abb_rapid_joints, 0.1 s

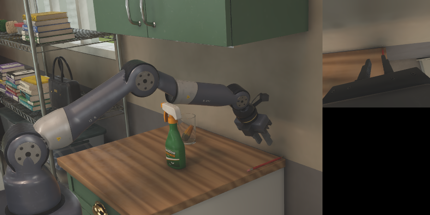R joints 11 73 31 11 43 152, 832 -120 77, 56 3 -83, 16 -98 8, 32. Torso joints 583. Camera -237 -1163 649, 51 81 -28, 83 -55 -8
MoveAbsJ [11.1,72.9,31.4,11.3,42.7,152.4], vmax, fine, tool0;
g_MoveTo 32.1;
Set_torso [583.4];

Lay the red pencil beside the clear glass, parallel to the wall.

MoveAbsJ [12.4,73.2,32.0,12.1,40.7,158.0], vmax, fine, tool0;
